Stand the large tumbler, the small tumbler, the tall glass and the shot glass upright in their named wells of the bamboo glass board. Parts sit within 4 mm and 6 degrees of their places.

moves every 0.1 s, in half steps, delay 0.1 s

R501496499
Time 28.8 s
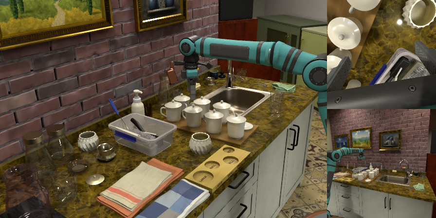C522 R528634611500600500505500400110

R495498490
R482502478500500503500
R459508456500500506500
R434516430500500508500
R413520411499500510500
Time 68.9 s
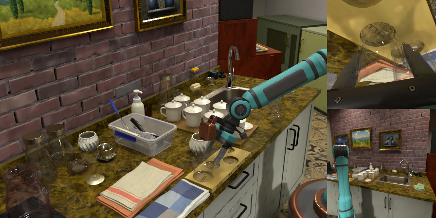C522 R540677538451585480538500408073

hold
R503496500500500500510
hold
hold
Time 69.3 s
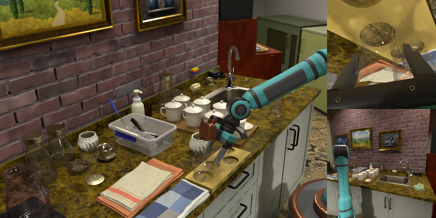C522 R540677538451585480538500408073

hold
hold
hold
hold
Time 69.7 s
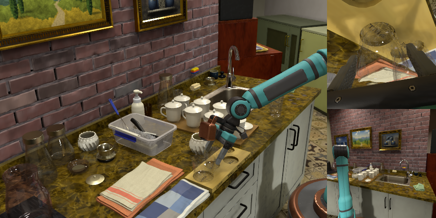C522 R540677538451585480538500408083

R504488501
R510470504
R517444508
R528422514500502500500
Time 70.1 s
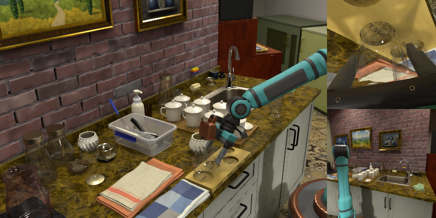C522 R541675538451585480538500408083

R546418530499506499500
R568428553499514499515
R591444576499520499500
R606458592501528499500
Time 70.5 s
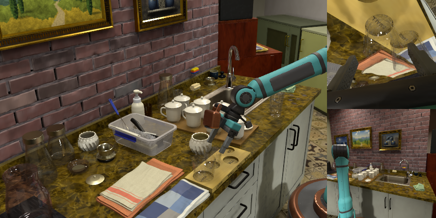C522 R548663543451585481534499406098

R612468600503532497500
R615472603503536497500
R616476604501538496500
R618478605501542496500
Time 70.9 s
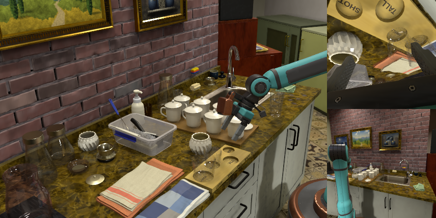C522 R565658559449585490518499402098

R616480607501544496500
R617480610501546496500
R617482610501548496500
R615482611501550496500
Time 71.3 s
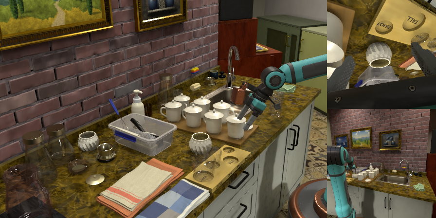C522 R583655575450586502495499400098

R615482611501550496500
R614482613501550496500
R614484616501550496500
R613486617501550496500
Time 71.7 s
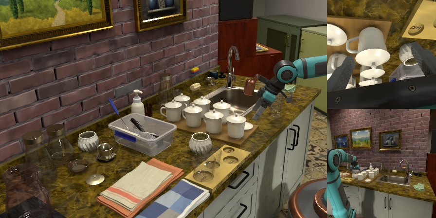C522 R601652593454587514468499405098

R611490619500550494500
R610492620498550496500
R607496620498548496500
R606498622500548497500
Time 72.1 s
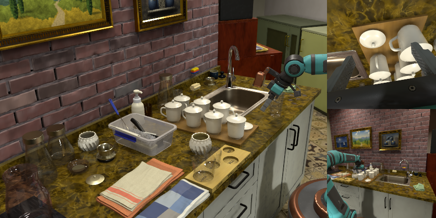C522 R618651611461589525444498417098

R606500622501544496500
R605502623501542496500
R606502622500540494500
R605504623498538496500
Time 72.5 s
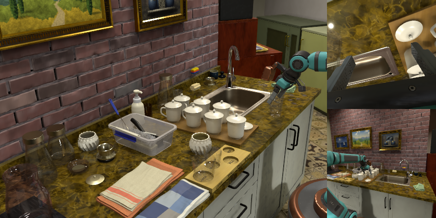C522 R635651630469589532426499432098

R600504616500532497500
R589504607500526497500
R573504587501520499500
R555502565501514499500
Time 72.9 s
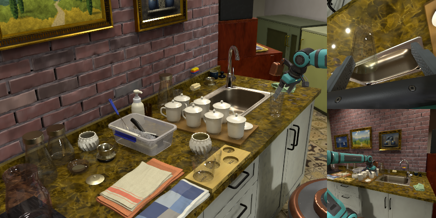C522 R650651647475590536416499446098

R533502541
R517500523501504499500
hold
hold
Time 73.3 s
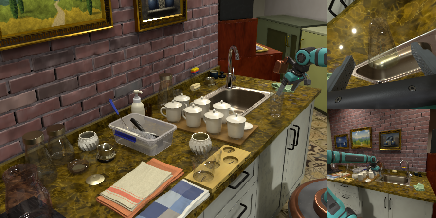C522 R655652654477590537414499450098

hold
hold
hold
hold
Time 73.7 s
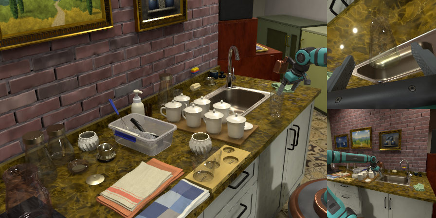C522 R655652654478590538413500450098

R501500501
hold
hold
hold
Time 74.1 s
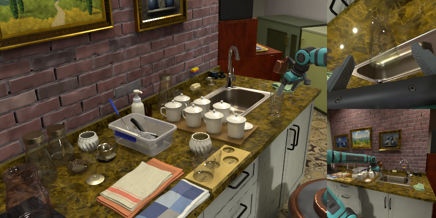C522 R655652654478590538413500450098

R498504509500500500493
R491512519
R482528538
R473540551
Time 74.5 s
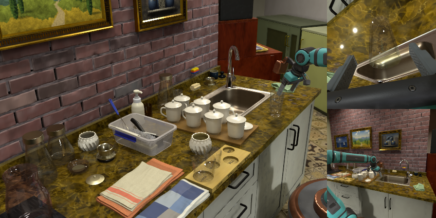C522 R655653655478590538413500450091

R472548555
R472548553
R478542542
R485536532
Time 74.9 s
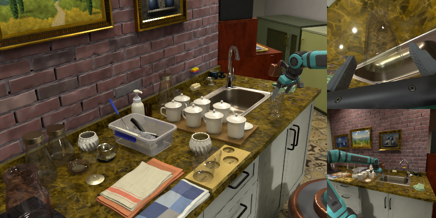C522 R650660664478590538413500450091

R488526522
R494518513
hold
R500504503
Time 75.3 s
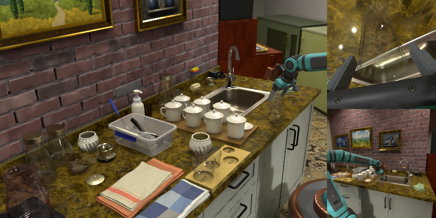C522 R648665668478590538413500450091

hold
R503498500500500500460
R503498500500500500460
R503498500500500500460
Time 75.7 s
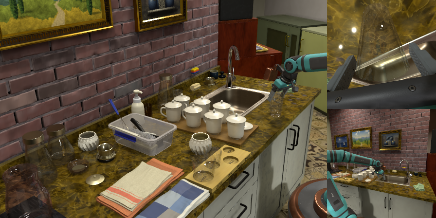C522 R648665668478590538413500450087

R501498499500500500460
R501496499500500500490
R501490499500500500490
R503478500500500500490
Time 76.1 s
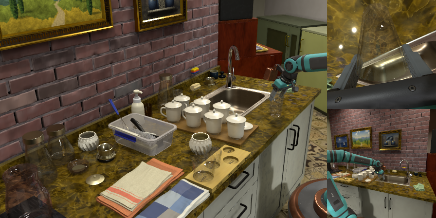C522 R648665668478590538413500450070

R503458500
R503440500
R501436499
R501446499
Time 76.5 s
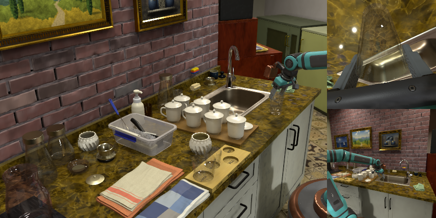C522 R648659668478590538413500450070

R501464501
hold
R501490501
hold
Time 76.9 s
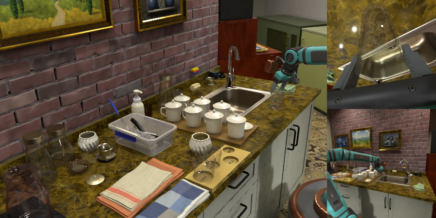C522 R648654668478590538413500450070

hold
hold
hold
hold
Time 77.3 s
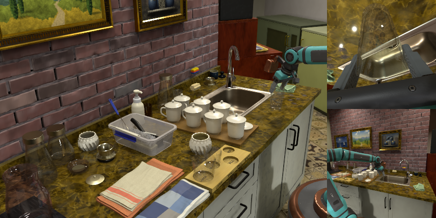C522 R647654668478590538413500450070

R504496498
hold
hold
R492492482500498500500
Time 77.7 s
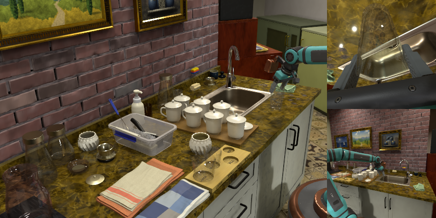C522 R648654668478590538413500450070

R481488461500494500500
R461480427500488500500
R445474400499482501500
R431468379499476501500
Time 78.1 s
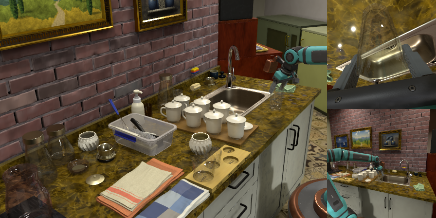C522 R644652661477590537415500447070

R425468368499472501500
R423470364499466501500
R423472361499464501500
R423476361499462501500
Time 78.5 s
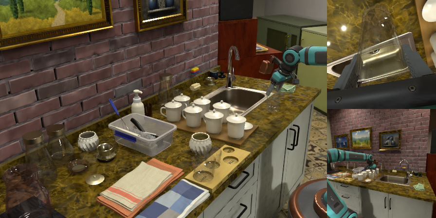C522 R632648641472590533424500435070

R424478360499460501500
R424484360499458501500
R426488358499456501500
R424496357499454501500
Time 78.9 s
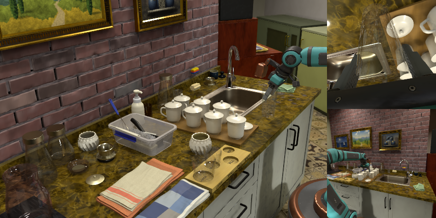C522 R620645620465590527440500420070

R424504357499454501500
R420510359499454501500
R416512363499454501500
R409514368497456500500
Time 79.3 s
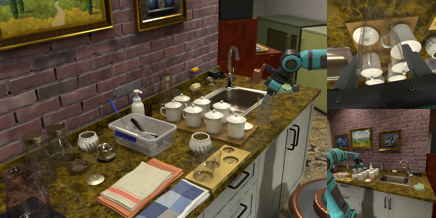C522 R607646597460590518461500408070

R402516372497456500500
R398518377497458500500
R396520380500458500500
R393520383500460500500
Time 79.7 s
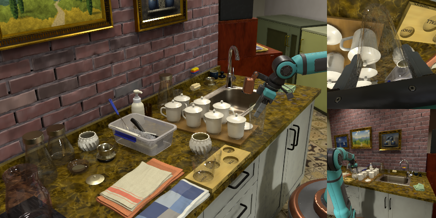C522 R594648580457590509480500402070

R392518384500462500500
R392520387499466501500
R395522392499470501500
R407524403499476501500
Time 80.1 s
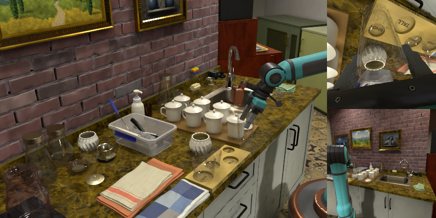C522 R575652560457590499503500400070

R422524419499480501500
R444522442
R465518464499492501500
R482510481
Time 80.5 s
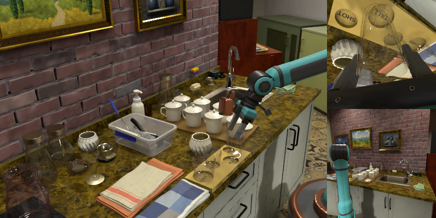C522 R563657548457590494513500401070

hold
hold
hold
hold
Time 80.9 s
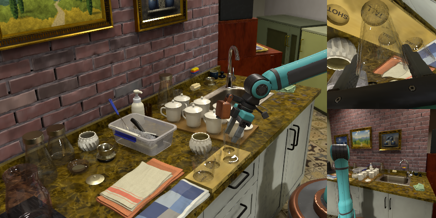C522 R561658546456590494514500401070

R501500501
R501504501
R503508503
R503510503
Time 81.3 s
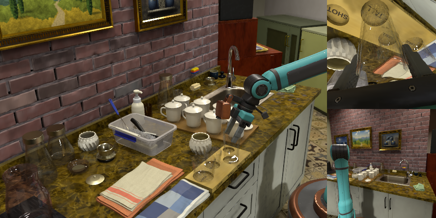C522 R561659546456590494514500401070

R503512500
R503512500
R503512500
R503512500
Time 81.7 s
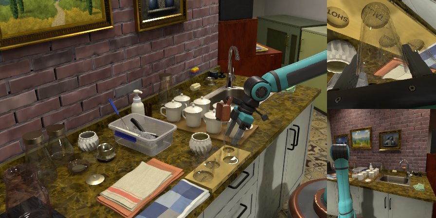C522 R561661546456590494514500401070

R501512501
R501512501
R501510501
R503506500
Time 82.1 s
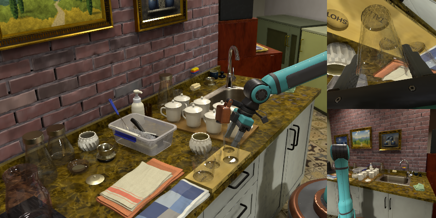C522 R561663546456590494514500401070

R503496500
hold
hold
hold
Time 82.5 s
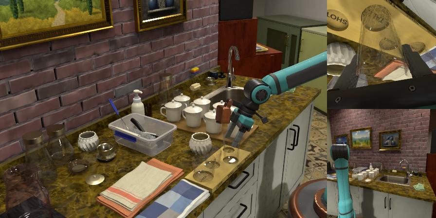C522 R561663546456590494514500401070

hold
hold
R501498501500500500510
hold
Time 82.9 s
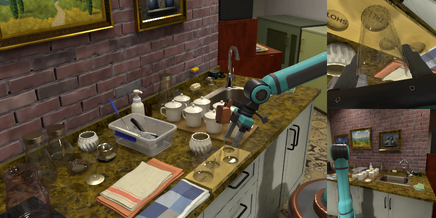C522 R561663546456590494514500401070

hold
hold
R504488501
R510470501
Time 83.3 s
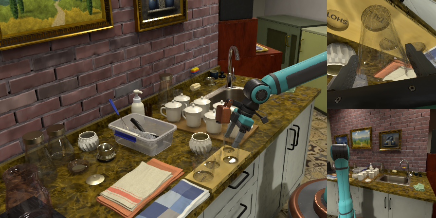C522 R561663546457590494514500401080

R516446503
R523424507
R520420531500502500500
R514428566500506500500
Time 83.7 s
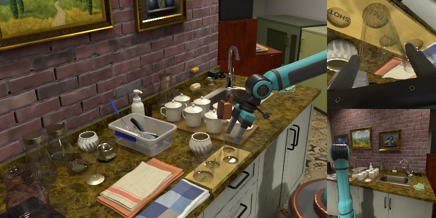C522 R563655547457590494514500401080

R503448605500510500500
R495462632500512500500
R490470646500514500508
R487474652501516501500
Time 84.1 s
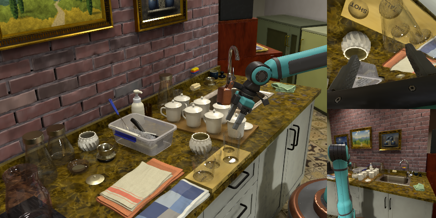C522 R564647562456590495509499400080

R486478657500518503500
R485480658502520504500
R485484658500522503500
R483484657503522503500
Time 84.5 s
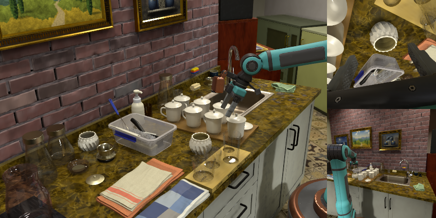C522 R561644587455589499500499400088

R485488658501522501500
R485490658503524503500
R483492660503524503500
R482494658503526503500
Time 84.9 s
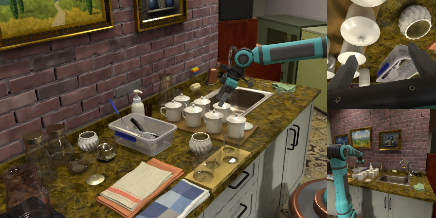C522 R558642611454589504488499401088

R482496658503526503500
R482500658501526501500
R482504658503526503500
R482506658503526503500
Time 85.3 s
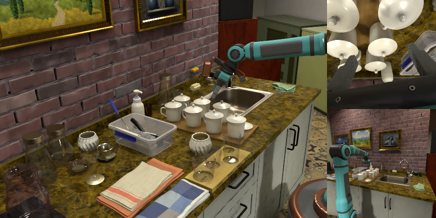C522 R555642636455588511475499403088

R483510657503526503500
R483514657503526503500
R482518655503526503500
R479524656503526503500
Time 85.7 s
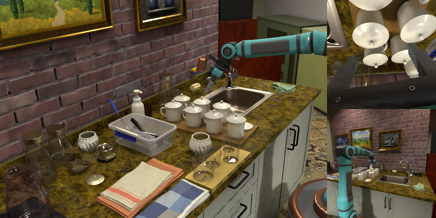C522 R553643658455588517463499407088

R474528652503526503500
R470534650503524503500
R464538648503524503500
R458542645503522503500
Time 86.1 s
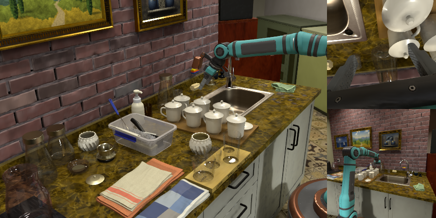C522 R548648685457587524450499414088

R454546641501522501500
R449550637501520501500
R447554635501518501500
R443558629503516503500
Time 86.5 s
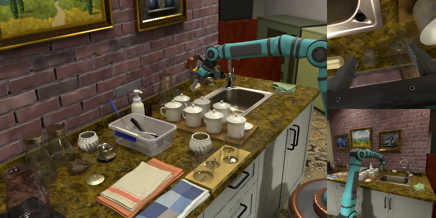C522 R542655705460587529441499419088

R443556621503514503500
R445554606503514503500
R452544586
R465532560501508501500
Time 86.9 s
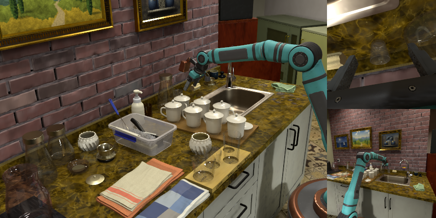C522 R532665726462586533434499425088

R479518538
hold
hold
hold
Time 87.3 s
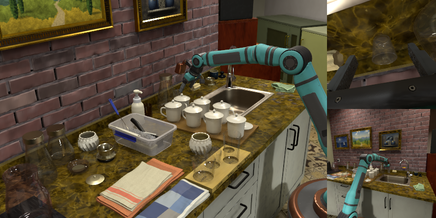C522 R528669733462586534432499427088

hold
hold
hold
hold
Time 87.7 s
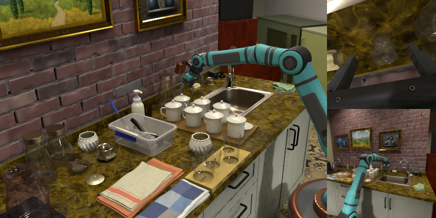C522 R528669733462586534432499427088

hold
R501494496
hold
hold
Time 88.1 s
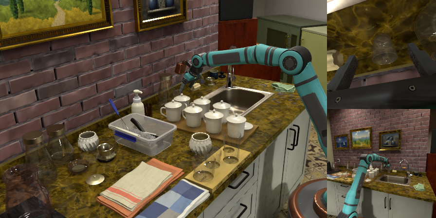C522 R528669733462586534432499427088

R501496499
hold
R500498500500500500494
R493502507
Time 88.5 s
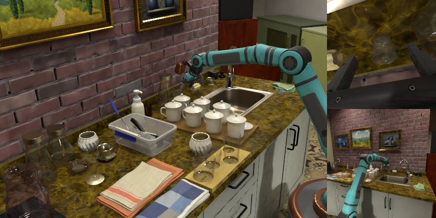C522 R528669733462586534432499427088

R485510516
R469524531
R456534544
R450542547
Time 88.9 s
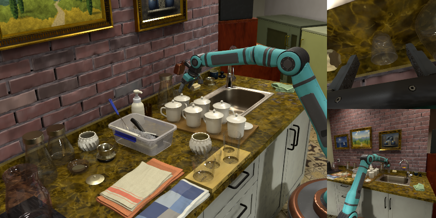C522 R525671736462586534432499427082

R453544544
R462540536
R472532528
R480524520
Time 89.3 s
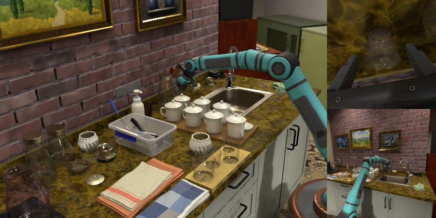C522 R517679743463586534432499427082

R487516512
hold
R499500501
hold
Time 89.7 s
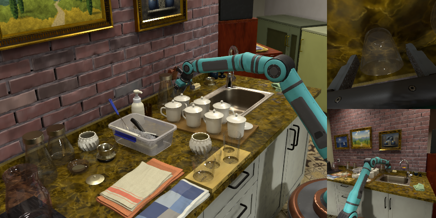C522 R515682745462586534432499427082

R503496500501500501493
hold
R501496499500500500493
hold
